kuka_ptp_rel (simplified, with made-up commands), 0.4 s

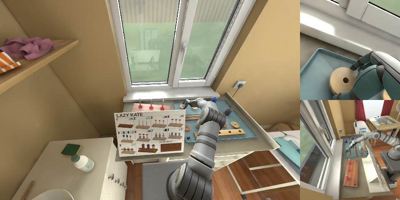R joints 35 65 11 62 41 28 -44, 638 -199 20, 9 36 -93, 97 -25 0, 35, tips 12 6 105, 13 69 105, 5 37 58. Torso joints 590. Base. Camera 22 153 718, 72 -5 -69, -6 -100 0

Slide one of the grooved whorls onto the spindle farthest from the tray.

PTP_REL {A1 -0.38, A2 -2.75, A3 -0.80, A4 1.18, A5 -0.43, A6 1.20, A7 1.69}
GRIP(20.0)
SET_middle({middle_x 0.0, middle_y 0.1, middle_z -2.9})
